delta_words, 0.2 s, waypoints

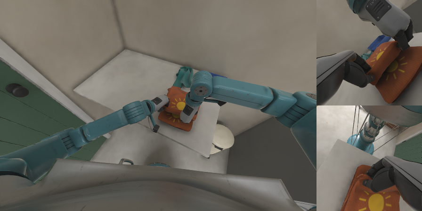R 162 472 250, 37 86 36, -61 52 -60, 2, tips 17 41 123, 22 57 125, 5 57 125. L 34 472 302, 21 94 25, -60 33 -73, 2, tips 13 -41 122, 19 -58 125, 5 -59 126. Base. Head 5 56. Camera 1402, 0 83 56, 100 0 0

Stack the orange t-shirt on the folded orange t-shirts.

R left 4 down 8 near 10 close 2t503526487i499482491m500490495 L left 4 down 7 near 10 tipaway 0 close 2t506476488i501520491m500512494 B500500500 E500500
